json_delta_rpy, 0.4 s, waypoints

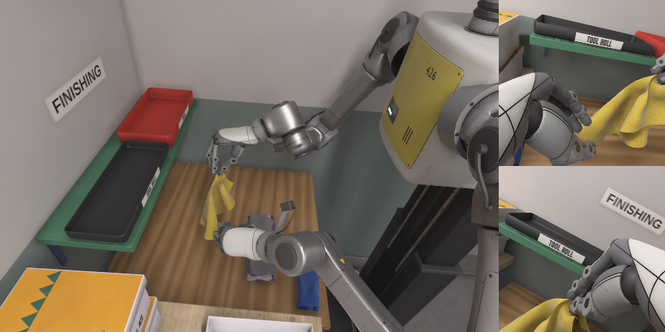R 552 0 357, 37 19 -91, 92 1 38, 0, tips 17 41 135, 27 54 136, 6 53 137, -11 51 131. L 484 131 275, 13 -72 -68, -98 -18 0, 20, tips 16 -32 134, 25 -69 135, 7 -69 135, -11 -68 131. Base. Camera 437 574 885, 3 -75 -66, -100 -8 4

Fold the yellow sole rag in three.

{"right": {"position": {"x": 0.7, "y": 0.1, "z": -0.3}, "rotation": {"roll": 0.0, "pitch": 0.1, "yaw": -0.1}, "thumb": {"thumb_x": 2.7, "thumb_y": 21.5, "thumb_z": -7.7}, "index": {"index_x": -4.4, "index_y": -11.6, "index_z": -4.9}, "middle": {"middle_x": -0.4, "middle_y": -7.3, "middle_z": -3.7}, "ring": {"ring_x": 0.0, "ring_y": 0.4, "ring_z": 0.0}}, "left": {"position": {"x": 34.8, "y": -12.3, "z": 33.2}, "rotation": {"roll": -5.9, "pitch": -0.6, "yaw": -5.1}, "grip": 0.07, "thumb": {"thumb_x": 0.6, "thumb_y": -11.0, "thumb_z": -2.9}, "index": {"index_x": -1.0, "index_y": 6.5, "index_z": -1.5}, "middle": {"middle_x": 0.0, "middle_y": 3.6, "middle_z": -1.5}, "ring": {"ring_x": 0.0, "ring_y": 0.8, "ring_z": 0.0}}}
